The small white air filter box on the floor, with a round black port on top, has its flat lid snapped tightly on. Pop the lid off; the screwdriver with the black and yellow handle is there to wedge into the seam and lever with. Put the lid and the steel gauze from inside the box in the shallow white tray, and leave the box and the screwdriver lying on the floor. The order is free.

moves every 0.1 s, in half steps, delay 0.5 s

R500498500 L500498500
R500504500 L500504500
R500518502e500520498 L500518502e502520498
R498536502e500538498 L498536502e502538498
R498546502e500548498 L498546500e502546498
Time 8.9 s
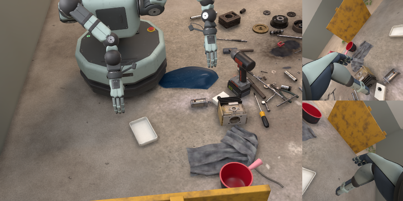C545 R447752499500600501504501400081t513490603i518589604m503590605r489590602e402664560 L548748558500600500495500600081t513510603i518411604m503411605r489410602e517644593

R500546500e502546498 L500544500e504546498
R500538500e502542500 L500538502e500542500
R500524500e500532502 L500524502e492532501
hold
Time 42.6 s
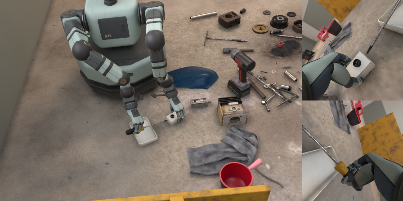C545 R457808505483596477555490417019t513513605i519543606m504545604r490545602e405714549 L506824537498600500446499584042t512488604i517433605m503433605r490433602e487708549

R507502507500500498500 Lt504471492m501509498r500504500
R506508505503500494500
R506510505505500492500
R504512504505498492500
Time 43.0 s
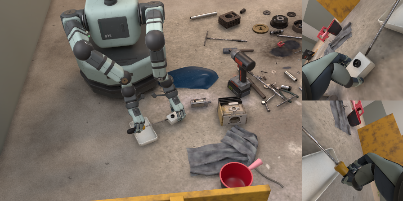C545 R458808505483596477554490417019t512513605i519543606m504545605r490546602e406714549 L506825537499600500446499584042t511488604i517433605m503433605r489433602e487709549

R506512505505498492500
R505512507507500493500 Lt506470492
R505512507507500493500t506534490r500496498
R505512507505498492500
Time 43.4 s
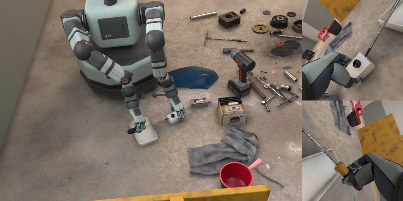C545 R459809506484596478554489416019t511513605i519543606m504545605r490546602e405715549 L507825537499600500446499584042t510488604i517433605m503433605r489432602e487709549

R496508498503500494500
R498504500
hold
R500500500500500498500
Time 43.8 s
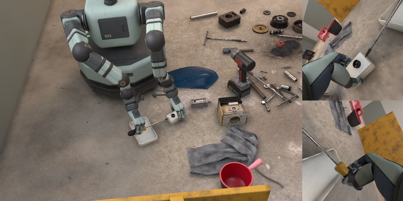C545 R459811506489598481554490416019t512513605i519543606m504545605r490546602e403717548 L506825537498600500446499584042t511488604i517434605m503433605r489433602e487709549

hold
hold
hold
R487490493
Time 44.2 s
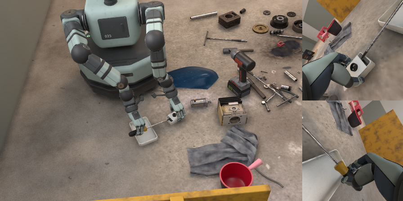C545 R460814506492598483554490416019t513513605i519544606m504545604r490545602e402718548 L506824537498600500446499584042t514488604i517433606m504433605r489434602e487708549

R474482482
R465482471500506498500
R463488466503512494500 Lt500477495i500513498m500506499
R461494460503520492500 Lt500492499i500504499m500502499r500501500
